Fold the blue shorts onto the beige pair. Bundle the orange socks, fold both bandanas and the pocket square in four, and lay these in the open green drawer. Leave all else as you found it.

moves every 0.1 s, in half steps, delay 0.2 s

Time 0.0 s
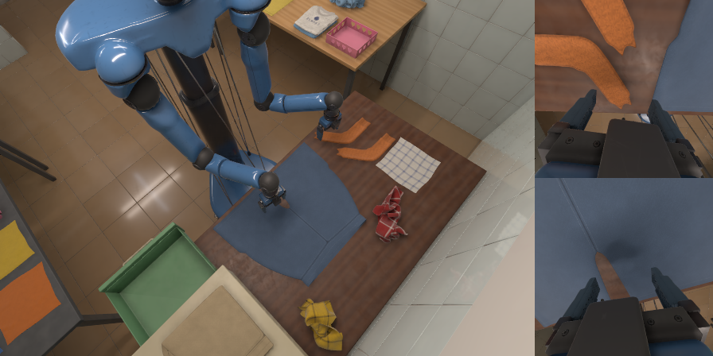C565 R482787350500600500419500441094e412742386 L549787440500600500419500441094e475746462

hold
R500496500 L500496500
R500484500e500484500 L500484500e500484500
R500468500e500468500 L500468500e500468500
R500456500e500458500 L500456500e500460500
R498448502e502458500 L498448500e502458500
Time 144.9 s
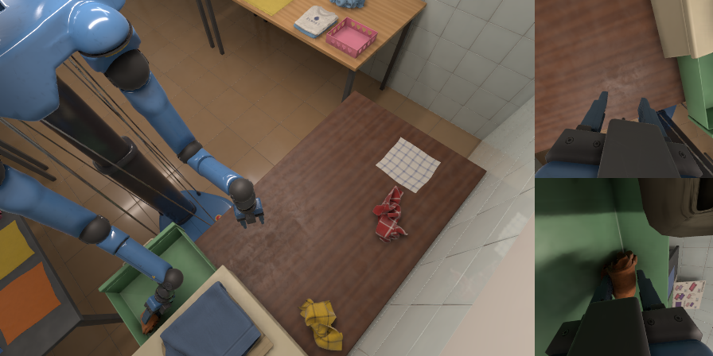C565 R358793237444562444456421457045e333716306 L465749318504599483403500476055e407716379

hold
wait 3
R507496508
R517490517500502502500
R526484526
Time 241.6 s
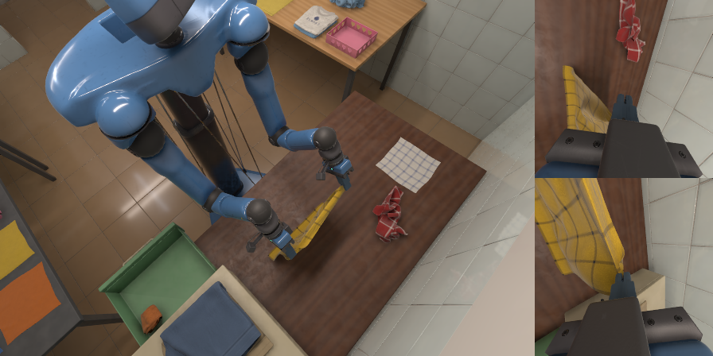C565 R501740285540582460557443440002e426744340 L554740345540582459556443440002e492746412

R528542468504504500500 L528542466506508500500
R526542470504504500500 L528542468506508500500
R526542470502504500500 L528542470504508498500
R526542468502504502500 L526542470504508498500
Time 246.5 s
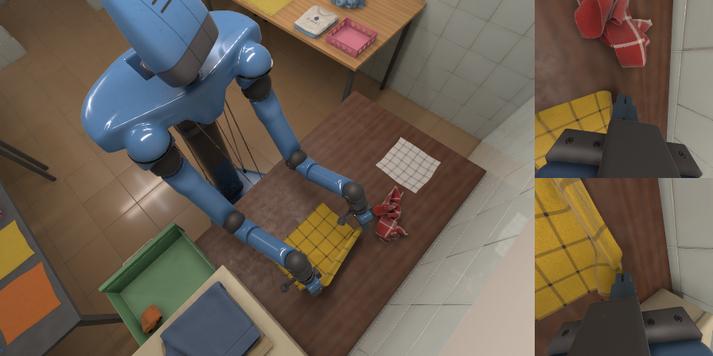C565 R523785260533588467552454428002e444763323 L577785319533588466534456417002e509767393

hold
hold
hold
R502504494500502500500 L504504494500502500500
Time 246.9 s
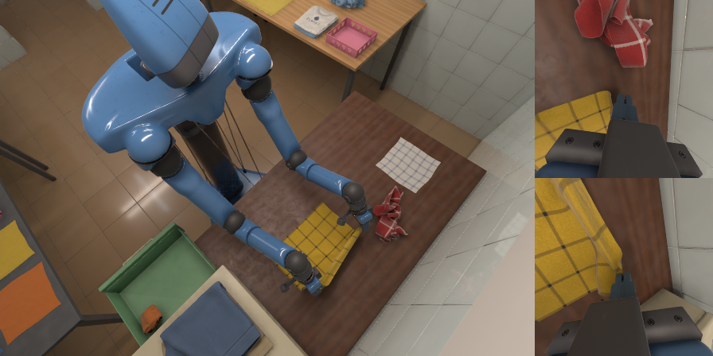C565 R523785260533588467552453428002e444762323 L577785320533588466534456417002e509767393

R505508488502504500500 L509510485500506498500
R511512481502504498500 L516514475500508496500
R512518477502504498500 L522518466500510494500
R512522475502506498500 L524518464500514494500
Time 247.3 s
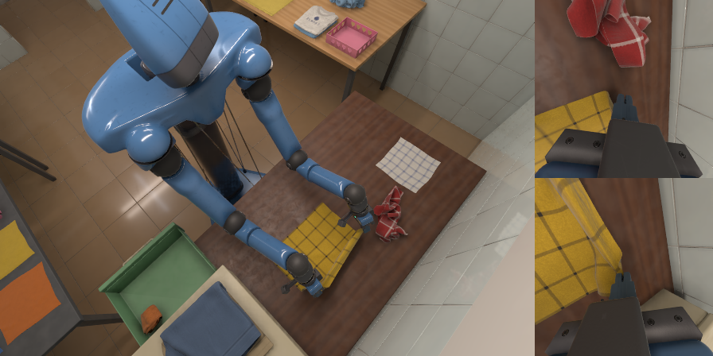C565 R524787257533588467550454427002e445761322 L579787316533588465530455416002e510765392

R514520473502506498500 L524520466500514494500
R514520475502506498500 L524520466500514494500
R512522475502508496500 L522522466500514494500
R512524475502508496500 L520522467498514496500
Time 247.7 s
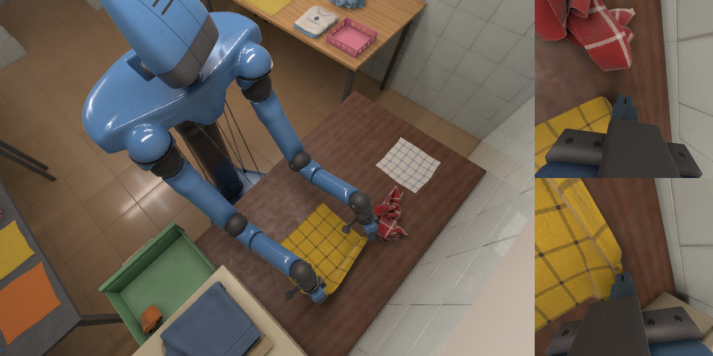C565 R528792251533589467546455424002e447757318 L584792309533586462520454413002e513761388

R512524475502506498500 L520524467498514496500
R512524475502506498500 L520524469500514494500
R512528477502506498500 L520526469500512494500
R512528477502504498500 L518528469498512496500
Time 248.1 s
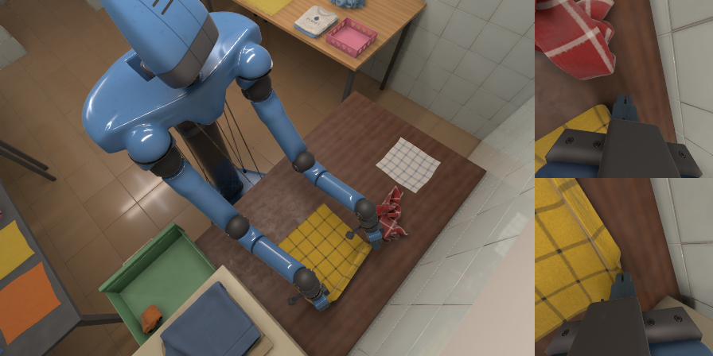C565 R530797246533588467541455421002e449753315 L588797301532585458509453412002e517756385

R510528477502504498500 L518528471498512496500
R509524481502506498500 L514522477500510496500
R507518487 L509516485500508498500
L503506492
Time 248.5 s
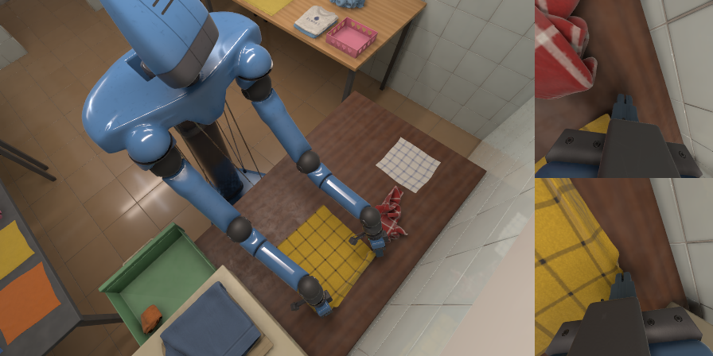C565 R533804241533589467537456418002e452747311 L592803295530584455500453412002e521749380

hold
hold
R498500500
hold
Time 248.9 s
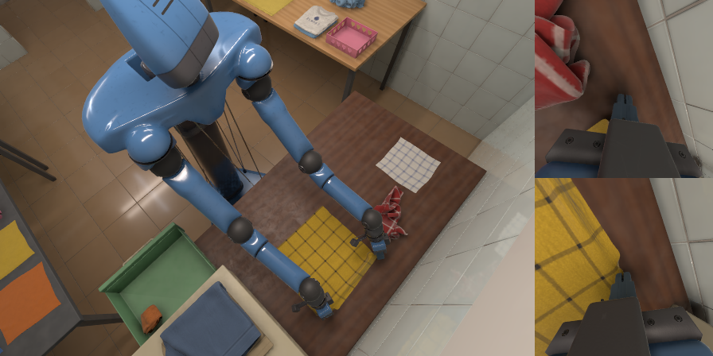C565 R533805240533588467537456418002e453746311 L593804294530584454498452412002e522747380

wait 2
R500498498500500500524 L500500502500500500524
R502494496 L498498502
R502492496 L498496502
R502492496
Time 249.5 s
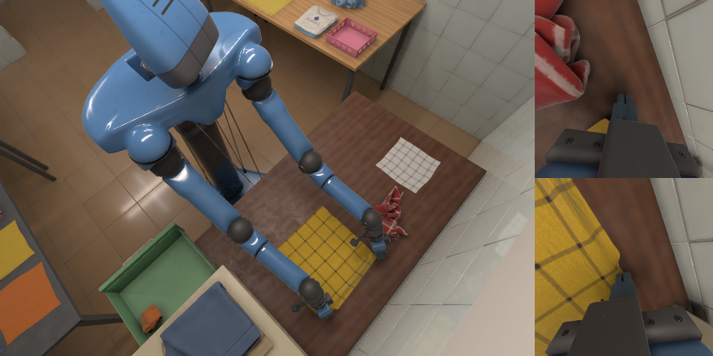C565 R533805240533589467537456418002e453745310 L593804294530584454499452412002e522748380

L498498502
R502496498
hold
hold
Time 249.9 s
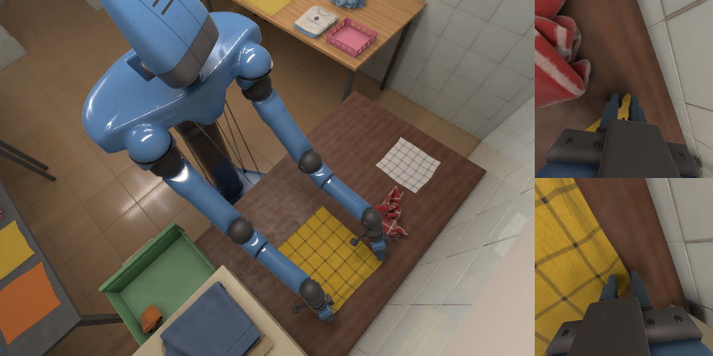C565 R534803239533589467537456418026e454744310 L592804294530584454499452412026e521748380

R498500500
hold
hold
hold
L500498500
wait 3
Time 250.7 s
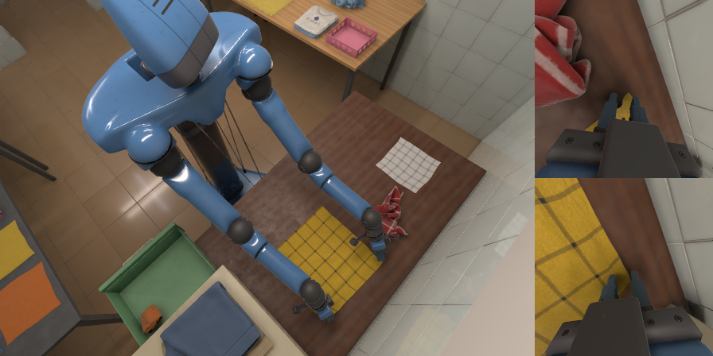C565 R534803239533588467537456418026e454744310 L592803294530584454499452412026e521748380

R500494500 L498494500
R500482500e500484500 L498480500e498486502
R500464500e500468500 L500464502e498470502
R500452502e500462500 L500454502e500462502
R498452502e498464502 L498454502e498464502
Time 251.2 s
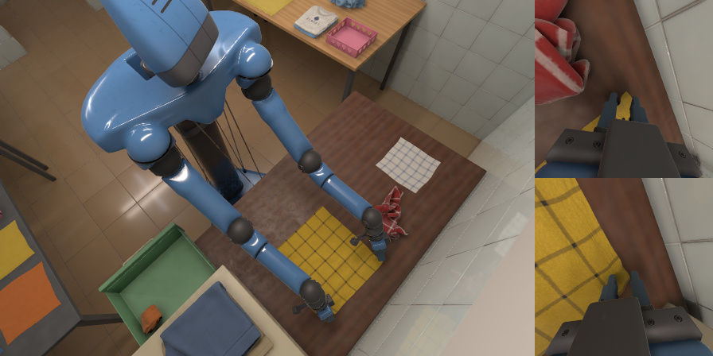C565 R534799239533588467537456418026e454741310 L593799294530584454498452412026e521745380

R498460500e498464500 L498458500e498462500
R500468500e500460500 L500468500e500462500
R500482500e500466500 L500482500e500466500
hold
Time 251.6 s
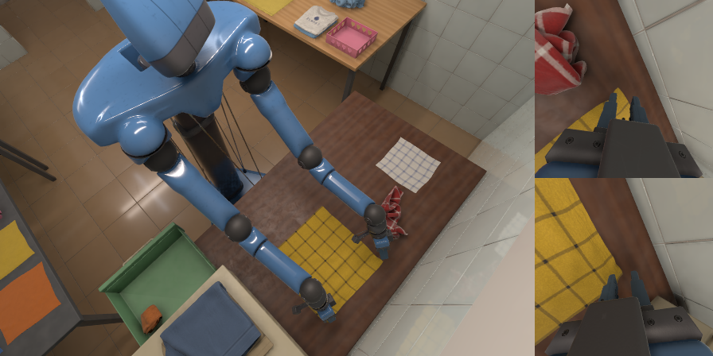C565 R534790239533588467537456418026e453733310 L592790294530584454499452412026e521737380

L500500500
hold
hold
R495494508502498502540 L492494507502496502540
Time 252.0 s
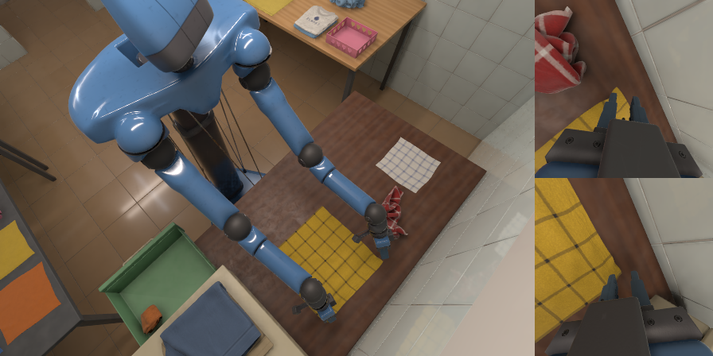C565 R534790239533589467537456418026e454731310 L592790294530584454499452412026e521735380

R489490519504496506540 L485492513507490508540
R484488527505492510540 L477488520511484511540
R478486534507490512540 L474484524513478515540
R475490538509490513529 L468488526513476517527
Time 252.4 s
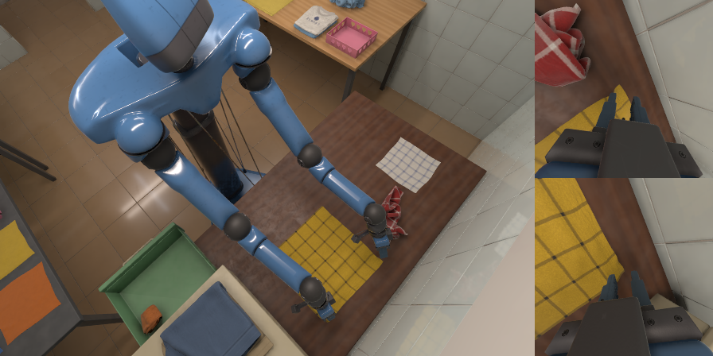C565 R532788242530591470542459419041e453733311 L590788297528587460507457410042e520736380

R475490538509490515500 L466490526515478517500
R475492540509488515500 L466494528515478517500
R475496540509488515500 L466494528515476517500
R471498540509490513500 L462498531513476517500
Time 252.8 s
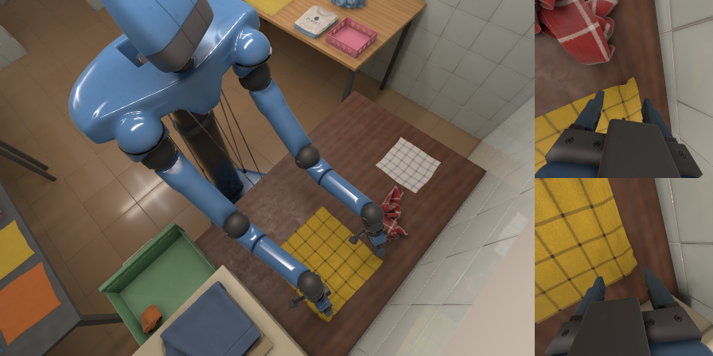C565 R526786251522595478552470420070e451737314 L582786303523594474528468409069e518736379

R467500542511490513500 L458500533511476517500
R465504547511492513500 L454506537511474517500
R463508549511492515500 L451508538511474515500
R461512551513490515500 L449510538511474515500
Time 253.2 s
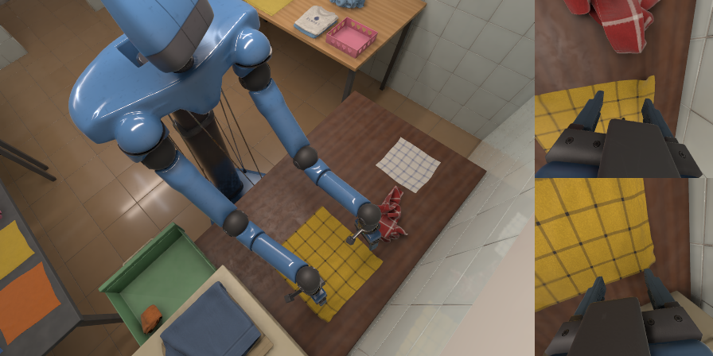C565 R519786260514598487560481423070e449741317 L574786310514598487548482414069e516739380

R461514549513490513500 L451514538511474515500
R469512538509494511500 L458514531509478513500
R476510528507496508500 L469510522505486510500
R487506515504498504500 L485506513502494506500
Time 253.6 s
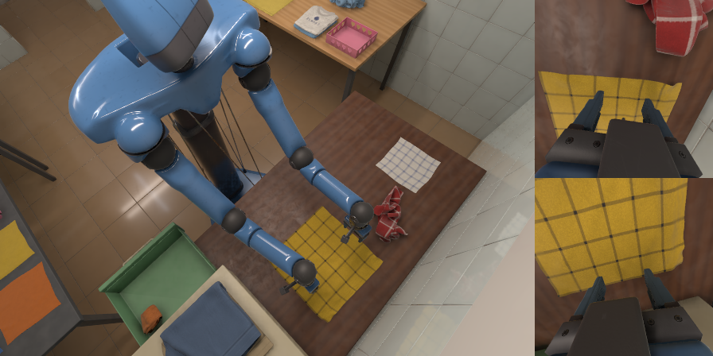C565 R512789270505600496566494426070e446745320 L563789318505600496565494424069e512744382

L496502504502498502500
hold
R502498500
L500498500
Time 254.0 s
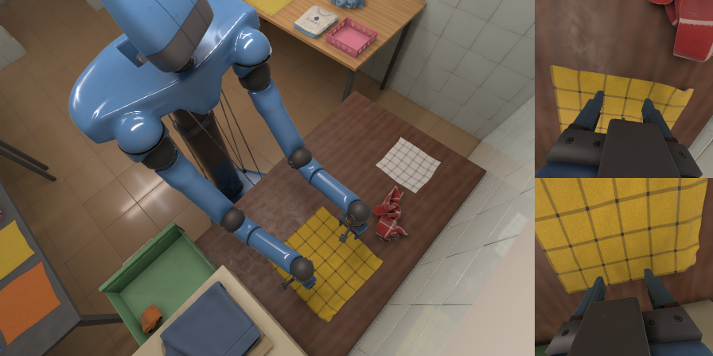C565 R510790272503600497567496426070e445746321 L561790319503600498567496426069e511745383

hold
R498504498500500500488 L500504498500500500488
R496514494500500502500 L498514496
R493528490502500502500 L495526490500500502500
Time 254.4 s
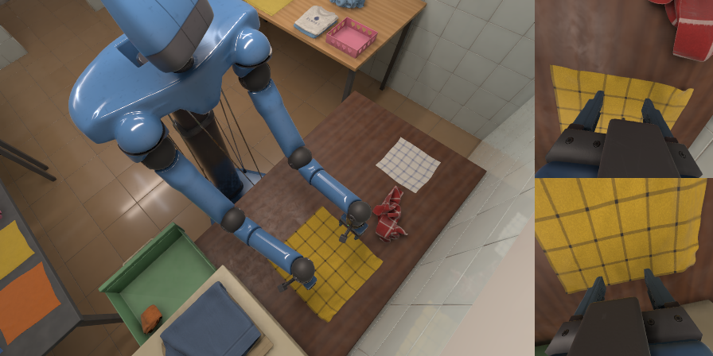C565 R510790272503600497567496426070e446746321 L561790319503600498567496426069e512744383

R493540484502498502500 L495538486502500502500
R491546485502498504500 L497544486502500502500
R493548488502500504500 L497548492502500504500
R498544494 L498542496
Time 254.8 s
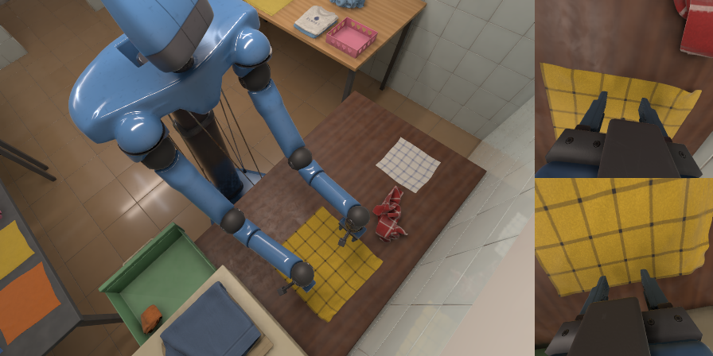C565 R508798269500600499568499427058e445745319 L560798316501600499567498426057e512743381

R500532498 L498532498
R498518500 L498520500
R498508502 L500508500
hold
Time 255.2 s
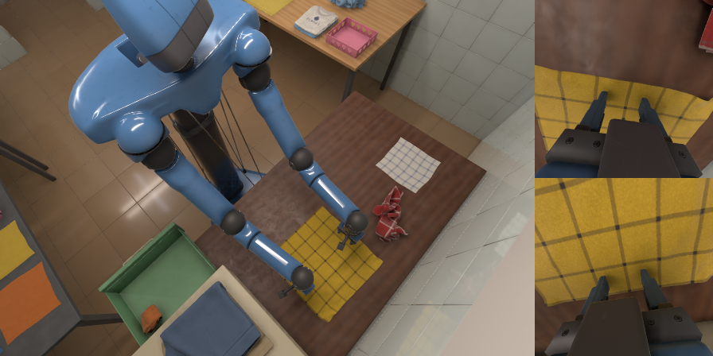C565 R508806268500600500568500426058e446745318 L560806316500600499567500426057e512742380

hold
hold
R500500500 L500502502
R500502500 L498504502
R500506500 L498506500
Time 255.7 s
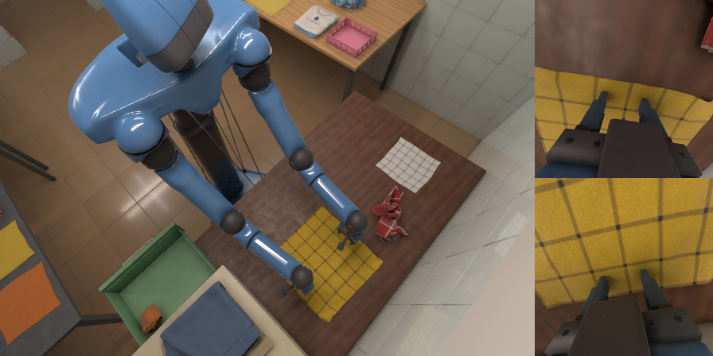C565 R508806268500600500568500426058e446745318 L560806316500600499567499426057e512742380

R500506500 L500506500
R500506500 L500506500
R500508500 L500508500
hold
